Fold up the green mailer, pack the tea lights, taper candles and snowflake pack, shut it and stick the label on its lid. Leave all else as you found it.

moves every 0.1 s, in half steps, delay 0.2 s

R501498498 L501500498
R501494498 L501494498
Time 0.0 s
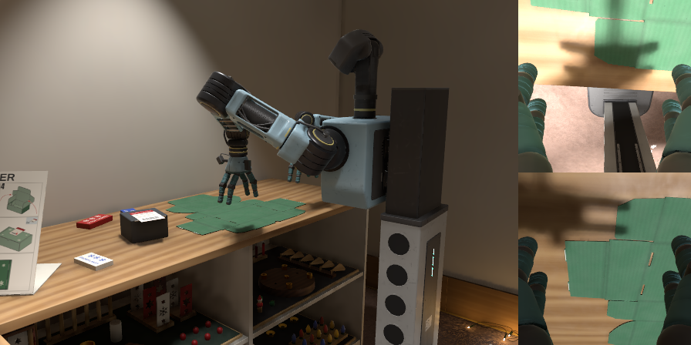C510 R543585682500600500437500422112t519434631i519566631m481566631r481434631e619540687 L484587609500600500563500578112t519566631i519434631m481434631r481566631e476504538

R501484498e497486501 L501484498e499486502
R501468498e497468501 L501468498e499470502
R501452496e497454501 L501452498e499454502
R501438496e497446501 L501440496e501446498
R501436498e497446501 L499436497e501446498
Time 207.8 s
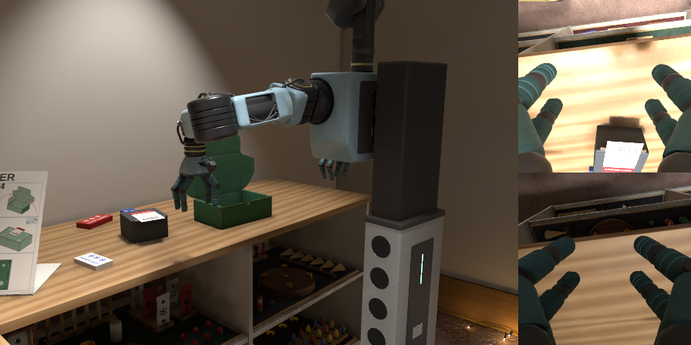C510 R570579664499600500424500435049t518467631i519533631m481533631r481467631e644505670 L457578554500600499424500435082t518549632i519451631m481450631r481548631e477515482

B473539422
B473540420
B472541419
B471542417
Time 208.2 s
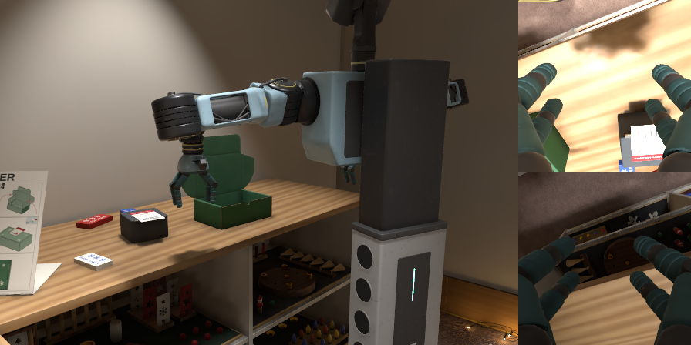C510 R591579642499600500410500456049t518467631i519533631m481533631r481467631e662505634 L453578564500600499410499457082t518549632i519451631m481450631r481548631e457515488

B471542415
B471542414
B471543414
B470543415
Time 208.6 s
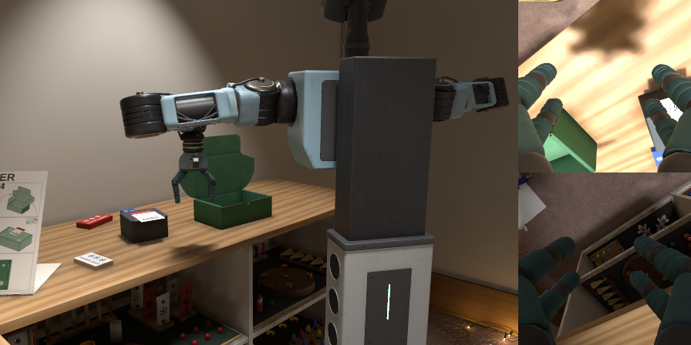C510 R605579615500600500402500480049t518467631i519533631m481533631r481467631e672505591 L452579575500600499402500481082t518549632i519451631m481450631r481548631e437515500

B471542416
B471542416
B472541417
B472540420
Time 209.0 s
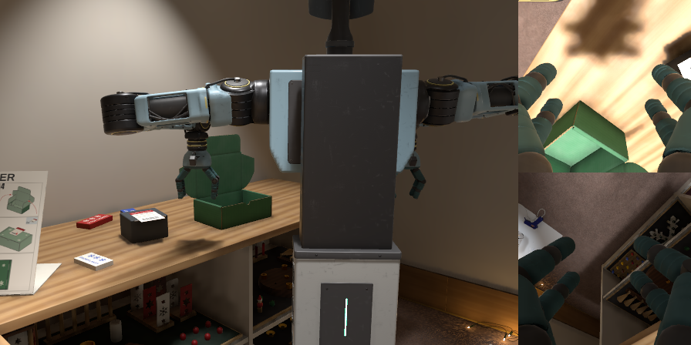C510 R612579586500600501400500506049t518467631i519533631m481533631r481467631e670505544 L454579585500600499400500506082t518549632i519451631m481450631r481548631e420515517

B473539423
B474537425
B475535428
B476534432
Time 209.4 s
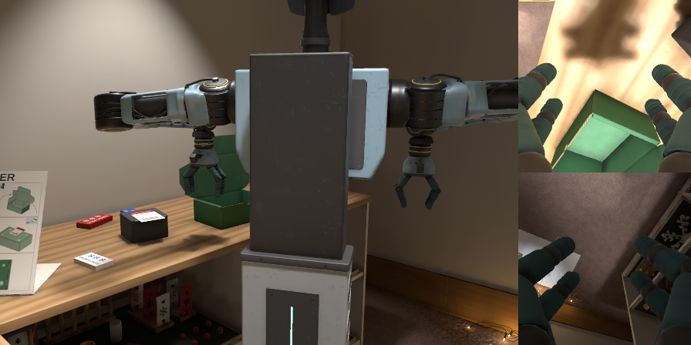C510 R611579557500600501404500530049t518467631i519533631m481533631r481467631e658505502 L458579594499600499405500530082t518549632i519451631m481450631r481548631e408515536

B477532436
B479529440
B481527445
B482525450
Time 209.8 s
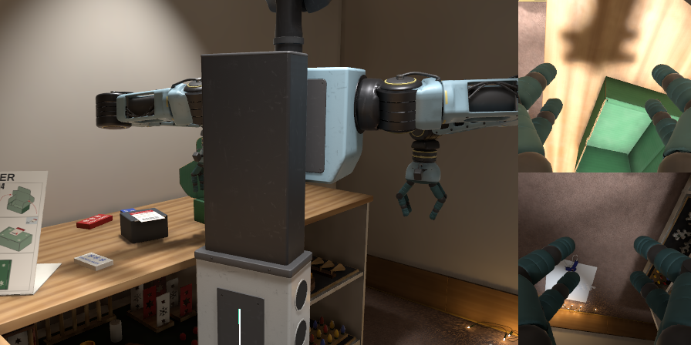C510 R606579534500600501412500548049t518467631i519533631m481533631r481467631e640505470 L463579601499600499413500549082t518549632i519451631m481450631r481548631e403515555

B483522455
B485519460
B488516465
B490514471
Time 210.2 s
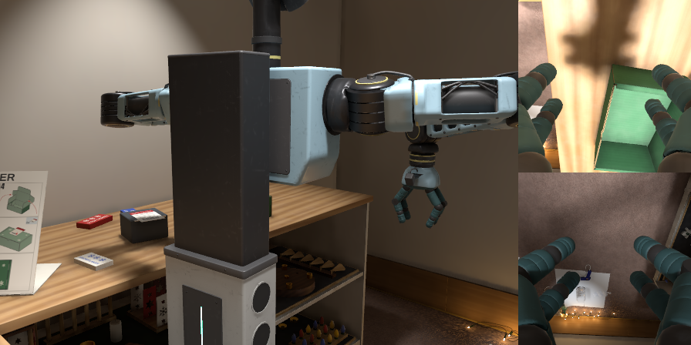C510 R598579518500600500420500561049t518467631i519533631m481533631r481467631e622505448 L468579605499600499421500561082t518549632i519451631m481450631r481548631e401515569

B492511478
B494508484
B496505490
hold
